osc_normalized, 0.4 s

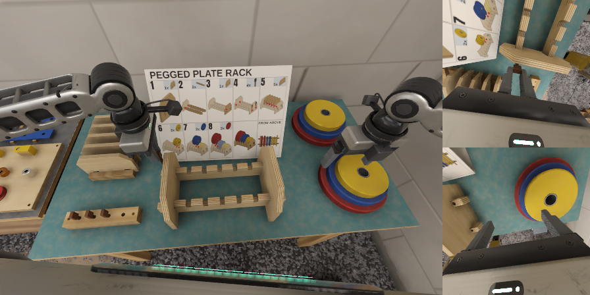R 383 -301 158, 0 0 -100, 15 -99 0, 100. L 362 192 174, 1 -5 -100, -99 -15 0, 16. Base. Head 4 56. Camera 111 5 594, 56 4 -83, 7 -100 0

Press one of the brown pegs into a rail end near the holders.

[0.000, 0.000, 0.000, 0.000, 0.000, 0.000, -0.82, 0.001, -0.007, -0.056, 0.000, 0.000, 0.000, 1.00, 0.000, 0.000, 0.000, 0.000, 0.000]
